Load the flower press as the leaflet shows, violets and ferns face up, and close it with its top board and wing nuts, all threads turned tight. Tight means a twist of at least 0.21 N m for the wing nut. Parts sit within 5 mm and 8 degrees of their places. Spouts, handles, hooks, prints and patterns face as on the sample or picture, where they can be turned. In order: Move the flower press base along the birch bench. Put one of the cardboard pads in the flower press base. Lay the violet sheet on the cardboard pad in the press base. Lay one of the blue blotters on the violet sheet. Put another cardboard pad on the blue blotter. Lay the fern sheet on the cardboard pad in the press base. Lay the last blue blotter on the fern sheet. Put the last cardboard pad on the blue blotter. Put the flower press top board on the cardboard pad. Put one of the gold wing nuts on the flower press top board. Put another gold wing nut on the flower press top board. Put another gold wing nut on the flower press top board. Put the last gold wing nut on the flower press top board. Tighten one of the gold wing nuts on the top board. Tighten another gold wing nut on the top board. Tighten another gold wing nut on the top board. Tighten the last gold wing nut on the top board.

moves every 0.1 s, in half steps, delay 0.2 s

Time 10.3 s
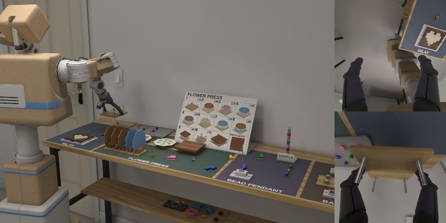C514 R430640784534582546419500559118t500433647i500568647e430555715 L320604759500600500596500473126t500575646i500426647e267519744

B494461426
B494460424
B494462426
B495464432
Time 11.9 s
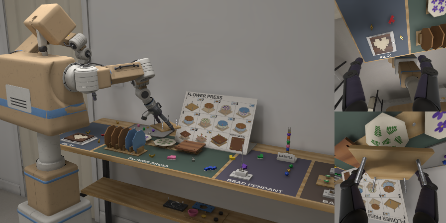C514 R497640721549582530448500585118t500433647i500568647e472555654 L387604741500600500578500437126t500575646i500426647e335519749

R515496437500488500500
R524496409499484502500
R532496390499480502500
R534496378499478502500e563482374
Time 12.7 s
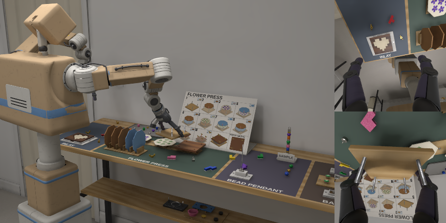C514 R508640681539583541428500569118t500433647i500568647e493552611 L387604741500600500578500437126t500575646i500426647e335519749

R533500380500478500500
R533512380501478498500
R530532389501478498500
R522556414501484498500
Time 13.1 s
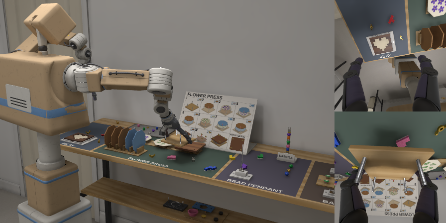C514 R515642656532582547418499557118t500433647i500568647e489557577 L387604741500600500578500437126t500575646i500426647e335519749

R517578438501490498500
R507588464501494498500e502534511
R499580485
R496556494 L496498500
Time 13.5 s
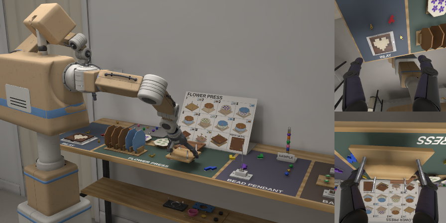C514 R519659645529582550414500550118t500433647i500568647e486562570 L387604741500600500578500437126t500575646i500426647e335519749

R496526499
R496508500
hold
hold
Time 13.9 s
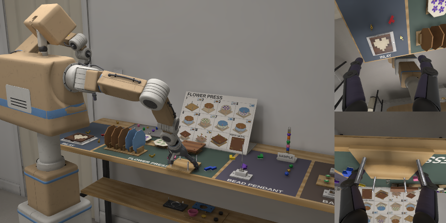C514 R519665645529582550414500550118t500433647i500568647e487566573 L387604742500600500578500437126t500575646i500426647e334519749

hold
hold
R497496501
R497496503
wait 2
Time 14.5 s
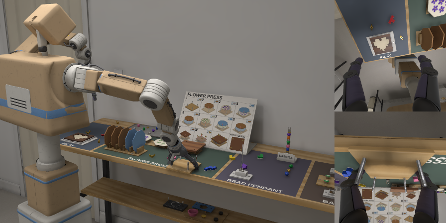C514 R519665645529582550414500551118t500433647i500568647e487566573 L387604741500600500578500437126t500575646i500426647e335519749

hold
R496498499t500507502i500489503
Rt500499500i500500501
Rt500498500i500502500
Rt500496500i500503500
hold
Rt500497500
Rt500498500i500501500
Ri500501500
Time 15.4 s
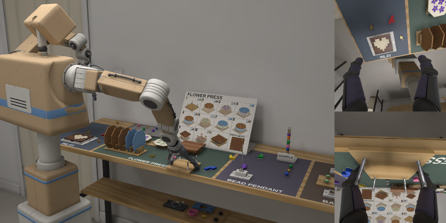C514 R519665645529582550414500551126t500426647i500572647e487566574 L387604741500600500578500437126t500575646i500426647e335519749

Ri500501500
R497494501
R497482501i500501499
R496462500
R489438506502504507500
R475414516504508517500
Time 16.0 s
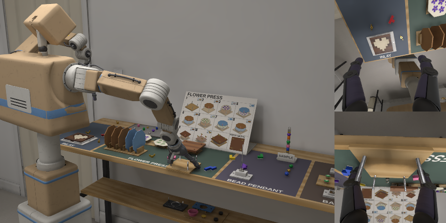C514 R518660646529582550414499551126t500426647i500574647e487564572 L387604742500600500578500437126t500575646i500426647e335519749

R455400534505518532500
R432396553507528548500
R417412565508534559500
R405436575504540568500
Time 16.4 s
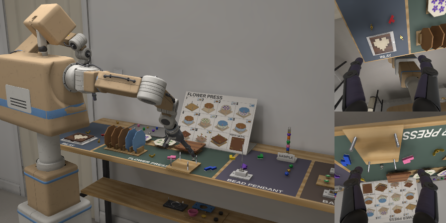C514 R508641654515585551426475562126t500426647i500574646e486559568 L387604741500600500578500437126t500575646i500426647e335519749

R400464577498542572500e531482576 Le504502500
R396482580493544574500
R396492582489544573500
R394498581485542572500
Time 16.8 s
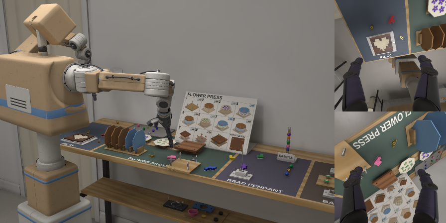C514 R490635668490586549462451578126t500426647i500574646e491556581 L387604742500600500578500437126t500575646i500426647e335519749

R397498578480542569500
R400498577476540568500e508518597
R399498579470540566500e501522603
R402498576467536562500e492530600
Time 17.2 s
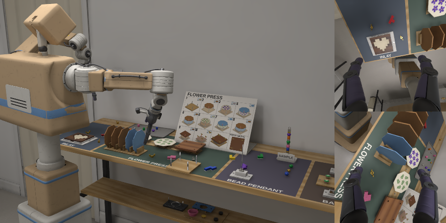C514 R465635686459580544518460590126t500426647i500574646e494559601 L387604742500600500578500437126t500575646i500426647e335519749

R409504570467532558500
R425510555471526547500
R447518538477518532500
R471520521489508517500
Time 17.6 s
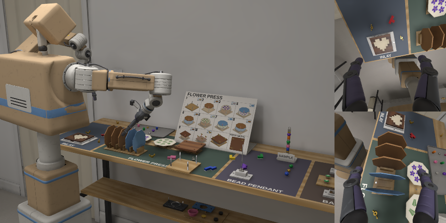C514 R447636700438570537546494588126t500426647i500574646e491566619 L387604742500600500578500437126t500575646i500426647e335519749

R486518508495504507500
R494510500499502502500
hold
hold
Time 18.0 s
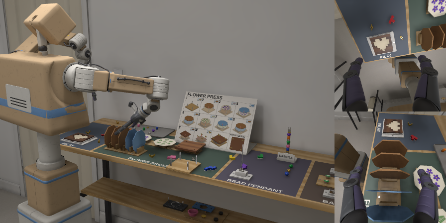C514 R445640702436568536549500587126t500426647i500574646e489570624 L387604742500600500578500437126t500575646i500426647e335519749

hold
hold
hold
R499496497
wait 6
R498510499
R499524497
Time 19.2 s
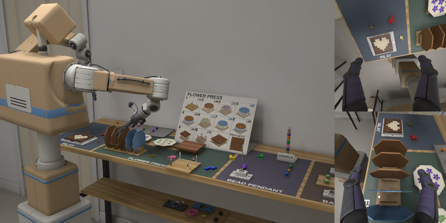C514 R445640702436568536549500587126t500426647i500574646e489570623 L387604742500600500578500437126t500575646i500426647e335519749

R497532497
R496534499
R496532499
R498526499
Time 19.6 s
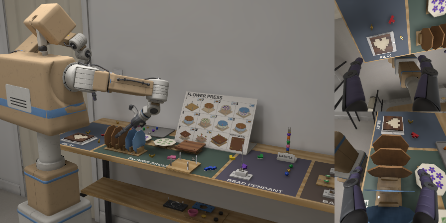C514 R445645702436568536549500587126t500426647i500574646e488574625 L387604742500600500578500437126t500575646i500426647e335519749

hold
hold
R496498499
hold
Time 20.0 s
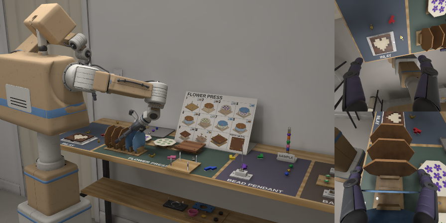C514 R445650702436568536549500587126t500426647i500574646e487576625 L387604742500600500578500437126t500575646i500426647e335519749

Rt500505499i500493500
Rt500512499i500487500
R499496497t500509500i500492501
Rt500502501i500495502
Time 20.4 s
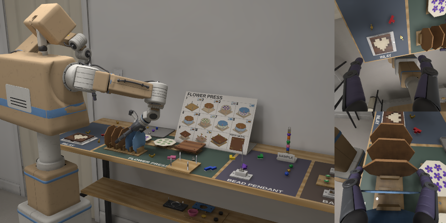C514 R445650702436568536549500587114t500434646i500565647e487576625 L387604742500600500578500437126t500575646i500426647e335519749

Rt500504502i500490503
Rt500506502i500487503
Rt500507501i500489501
Rt500508501
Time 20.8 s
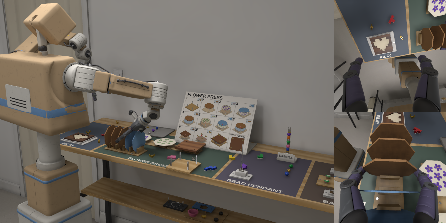C514 R445650702436568536549500587111t500434647i500563648e487576625 L387604742500600500578500437126t500575646i500426647e335519749

hold
hold
Ri500489502
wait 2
R498490499
R498478499
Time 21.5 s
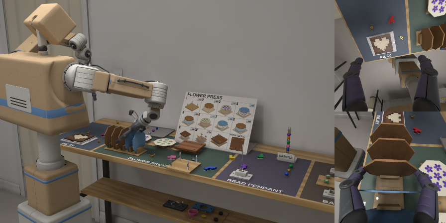C514 R445650701436568536549500587111t500435647i500563647e487576625 L387604742500600500578500437126t500575646i500426647e335519749

R498452499
R496426499e514458497
R498408499
R501396498501498498500
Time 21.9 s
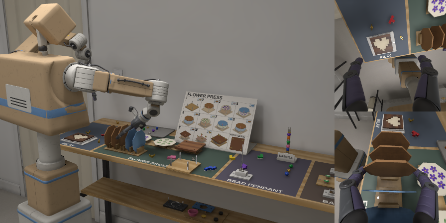C514 R445639702436568536549500587111t500435647i500563647e489571623 L387604742500600500578500437126t500575646i500426647e335519749

R517394496507496492500
R535396492515492484500
R561418485522486472500
R587436480528480459500
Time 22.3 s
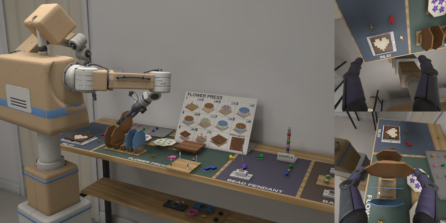C514 R451618701441570539545489588111t500435647i500563647e492560618 L387604742500600500578500437126t500575646i500426647e335519749

R601464470535474449500e506454451
R607482462536470441500e506462440
R604494452533468438500e500472438
R598498446528468438500
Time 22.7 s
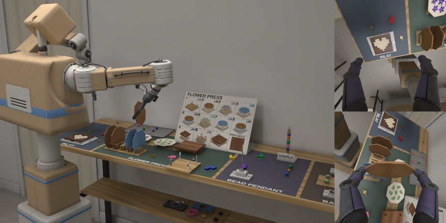C514 R470612696458577547522458588111t500435647i500563647e493550607 L387604742500600500578500437126t500575646i500426647e335519749

R592500439522468436500
R586502432519466432500
R577522427515466433500
R571546420511466431500
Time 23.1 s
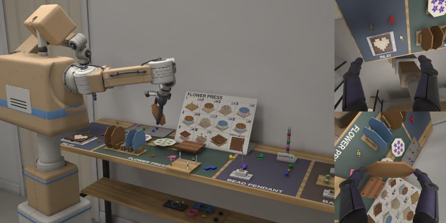C514 R491613683483582555478442579111t500435647i500563647e492548591 L387604741500600500578500437126t500575646i500426647e334520749

R566570412505468431500
R563590402501468430500
R553598400498468433500
R548600398495470434500
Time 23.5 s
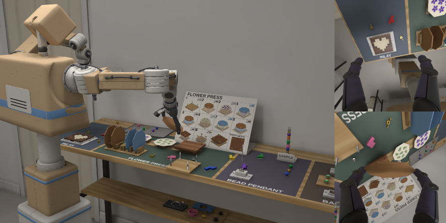C514 R507627665510580559435460565111t500435647i500563647e488556572 L387604741500600500578500437126t500575646i500426647e334520749

R535594409494476444500
R523580428493484457500
R514554452494490472500
R506528474498494484500
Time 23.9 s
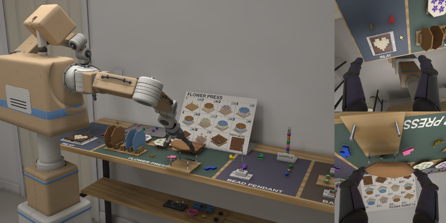C514 R517649645532575558415496552111t500435647i500563647e481561561 L387604741500600500578500437126t500575646i500426647e334520749

R499508491
hold
hold
hold
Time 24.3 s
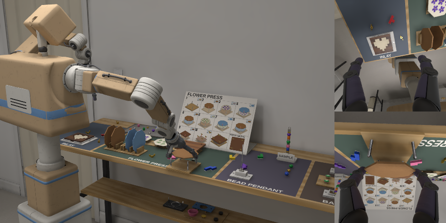C514 R518651643534573559414499550111t500435647i500563647e481562561 L387604741500600500578500437126t500575646i500426647e335520749

hold
R497496503
R496496505
hold
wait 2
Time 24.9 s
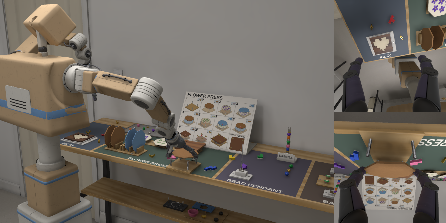C514 R518651644534573559414499550111t500435647i500563647e481562561 L387604741500600500578500437126t500575646i500426647e335520749

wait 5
R497496497
hold
hold
hold
R492500493
R489506485502500501500
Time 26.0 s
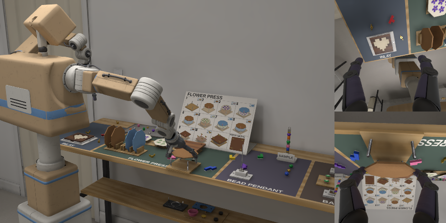C514 R518651643534573559414499550111t500435647i500563647e481562561 L387604741500600500578500437126t500575646i500426647e335520749

R490514488
R495520496
R498524499
R498526499
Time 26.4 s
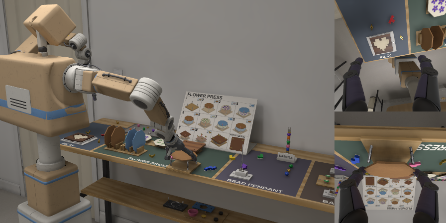C514 R516654641533573560414498550111t500435647i500563647e481563561 L387604741500600500578500437126t500575646i500426647e335520749

R496526499
R496526499
R496522500
R496516500
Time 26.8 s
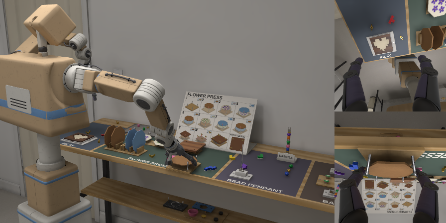C514 R516661641533573559414498550111t500435647i500563647e483565565 L387604741500600500578500437126t500575646i500426647e335520749

R496506499
hold
hold
hold
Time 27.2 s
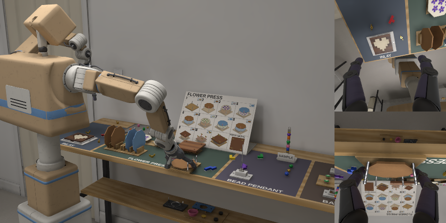C514 R516663641533573559414498550111t500435647i500563647e484566567 L387604741500600500578500437126t500575646i500426647e335520749

Rt500503501i500494501
Rt500501500i500500501
Rt500498500i500502500
Rt500496500i500504500
Rt500493501i500508500
Rt500493500
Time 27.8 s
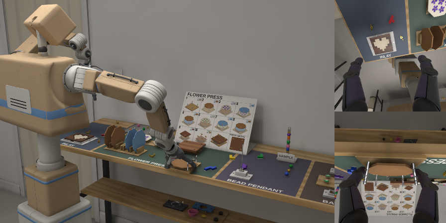C514 R516663641533573559414499550117t500433647i500566647e484566567 L387604741500600500578500437126t500575646i500426647e335520749

hold
Rt500498499i500501500
hold
hold
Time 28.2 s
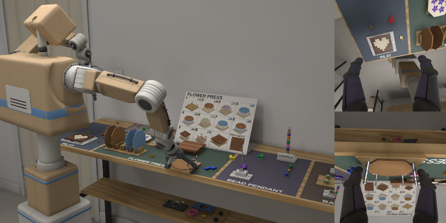C514 R516663641533573559414499550126t500426646i500574647e484566567 L387604741500600500578500437126t500575646i500426647e335520749

R497484501
R497464501
R498440512
R497418529497500501500
R494420554
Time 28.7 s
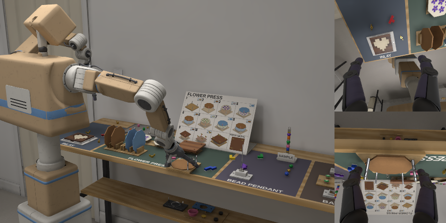C514 R516658642533573559414499550126t500425646i500574647e482563563 L387604741500600500578500437126t500575646i500426647e335520749

R492434583495498502500
R485458606495498502500
R478478618495500502500
R472492618492500503500
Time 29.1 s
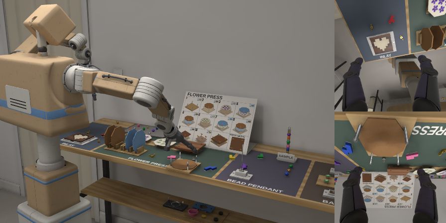C514 R515644655532575558413499550126t500425646i500574647e486562569 L387604741500600500578500437126t500575646i500426647e335520749

R466496616492500503500
R458496615495500502500
R450496607495500502500
R445496603492500503500
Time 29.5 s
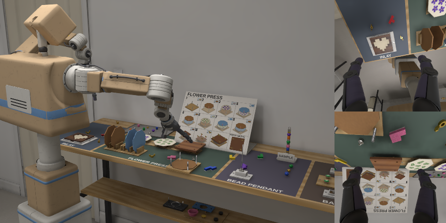C514 R510643680530578554413499550126t500425646i500574647e493562595 L387604742500600500578500437126t500575646i500426647e335520749

R439494603492500503500
R432496598495500502500
R426496594495498502500
R421496588495498502500
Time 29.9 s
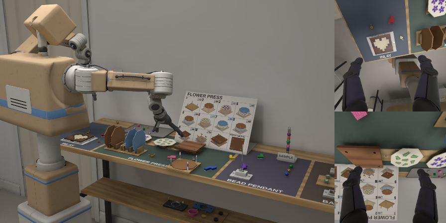C514 R498643702528581551413499550126t500425646i500574647e491563620 L387604742500600500578500437126t500575646i500426647e335520749

R416496585493500502500
R411496581493500502500
R404494577494500504500
R411500564495500502500e429502584
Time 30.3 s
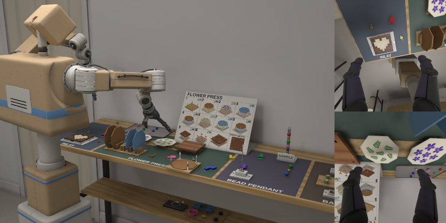C514 R479643723526584547413500549126t500425646i500574647e481565643 L387604742500600500578500437126t500575646i500426647e335519749

R422506553495500502500e430504572
R444522534e445514548
R468544516
R487550506
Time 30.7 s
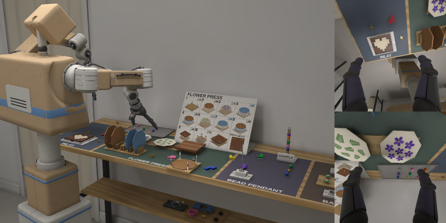C514 R463645735525587543413500549126t500425646i500574647e467566658 L386604742500600500578500437126t500575646i500426647e335519749

R496538499
R500520496
hold
hold
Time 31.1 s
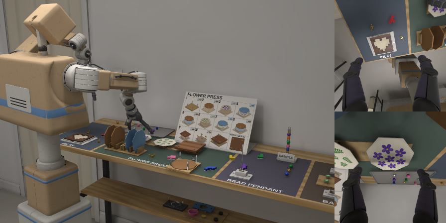C514 R462653736525587543413500549126t500425646i500574647e464571659 L387604742500600500578500437126t500575646i500426647e335519749

hold
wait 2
R501498496
hold
hold
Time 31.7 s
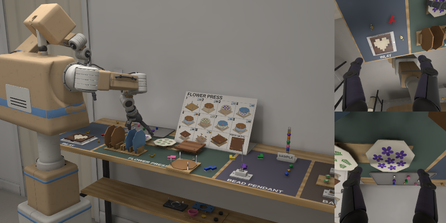C514 R462654736525587544413500549126t500425646i500574647e464571659 L386604742500600500578500437126t500575646i500426647e335519749

hold
R500506496
R500516496
R500524496
R501526498
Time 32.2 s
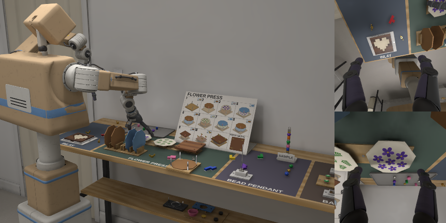C514 R462656736525587544413500549126t500425646i500574647e464572658 L386604742500600500578500437126t500575646i500426647e335519749

R499524497
R499518497
R499508497
hold
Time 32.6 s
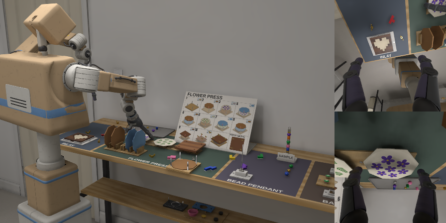C514 R462662736525587544413500549126t500425646i500574647e463576659 L386604742500600500578500437126t500575646i500426647e335519749

hold
Rt500506500i500494500
Rt500512500i500488500
Rt500511500i500490499
Rt500501501i500498501
